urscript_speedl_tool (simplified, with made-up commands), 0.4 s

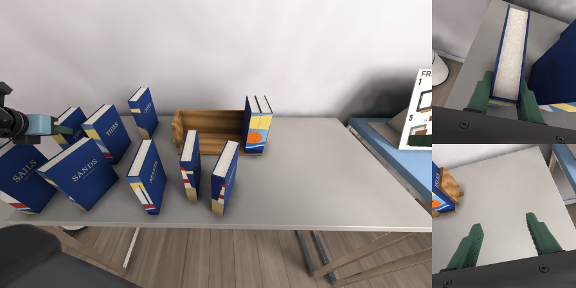R 406 195 222, 2 65 76, 100 0 -2, 60. L -478 307 395, -6 71 70, 100 0 9, 31. Base. Head 17 42. Camera 460, 0 67 74, 100 0 0

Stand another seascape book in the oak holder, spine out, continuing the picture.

right: speedl(in_tool([0.000, 0.000, 0.000, 0.00, 0.00, 0.00]), a=5)
right: rq_move(116)
left: speedl(in_tool([0.054, -0.001, -0.055, 0.00, 0.00, 0.00]), a=5)
left: rq_move(209)
set_base([0.000, 0.000, 0.000])
set_head([0.00, 0.00])
